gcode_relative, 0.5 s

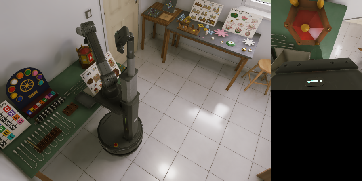R 568 -310 242, 0 0 -100, 23 -97 0, 0. Base. Camera -686 750 1469, 33 -53 -78, -84 -54 1

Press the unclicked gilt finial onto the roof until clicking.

G91 G1 X0.4 Y0.3 Z-4.9 A0.0 B0.0 C0.0 S0.2
